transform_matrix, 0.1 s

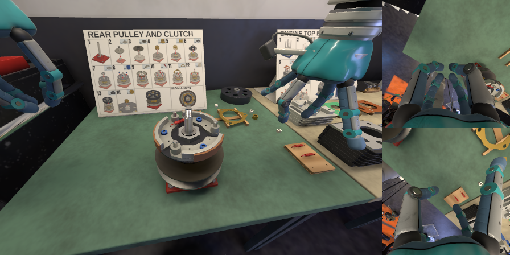R 341 -255 133, 2 0 -100, 13 -99 0, 43, tips 0 -28 123, 92 0 112, 0 28 123, -92 0 112. L 371 181 188, -1 -1 -100, 99 -13 -1, 18, tips 0 15 123, 15 0 123, 0 -16 124, -15 0 123. Base. Head -9 38. Camera 162 -14 271, 78 -13 -62, -16 -99 0
right matrix: 0.992 0.126 0.018 0.341 0.126 -0.992 -0.002 -0.255 0.018 0.005 -1.000 0.133; gripper: 0.043; thumb: 0.000 -0.028 0.123; index: 0.092 0.000 0.112; middle: 0.000 0.028 0.123; ring: -0.092 0.000 0.112
left matrix: 0.134 0.991 -0.006 0.371 0.991 -0.134 -0.008 0.181 -0.009 -0.005 -1.000 0.188; gripper: 0.018; thumb: 0.000 0.015 0.123; index: 0.015 0.000 0.123; middle: 0.000 -0.016 0.124; ring: -0.015 0.000 0.123
base: 0.000 0.000 0.000
head: -0.163 0.664

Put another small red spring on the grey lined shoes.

right matrix: 0.998 0.065 0.026 0.332 0.065 -0.998 -0.005 -0.306 0.025 0.007 -1.000 0.112; index: 0.094 0.000 0.110; ring: -0.096 0.000 0.108
left matrix: 0.135 0.991 -0.005 0.371 0.991 -0.135 -0.007 0.181 -0.008 -0.004 -1.000 0.188; index: 0.015 0.000 0.124; ring: -0.016 0.000 0.122
